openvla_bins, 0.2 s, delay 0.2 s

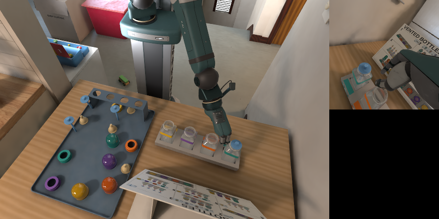R 215 103 736, 23 59 77, 15 76 -63, 10, tips 16 29 125, 15 64 126, 7 43 70. Base. Camera 812, 2 -60 -80

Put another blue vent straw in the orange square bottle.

91 123 133 128 130 137 25 128 128 128 128 128 128 127 128 129 128 128 128
